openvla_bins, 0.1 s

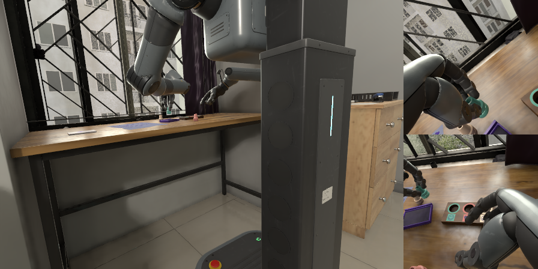R 24 -187 1147, -49 80 -35, -50 7 86, 28, tips 17 16 124, 26 77 125, 6 44 75, -13 40 66. L -196 -161 1149, -7 89 45, 48 43 -76, 8, tips 17 -35 123, 25 -58 124, 6 -60 125, -13 -40 62. Base. Camera 854, -5 -99 -16

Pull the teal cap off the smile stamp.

128 128 128 128 128 128 76 128 128 128 128 128 128 128 128 128 128 128 128 147 127 124 133 130 117 0 128 128 128 128 128 128 128 128 128 128 128 127 128 128 128
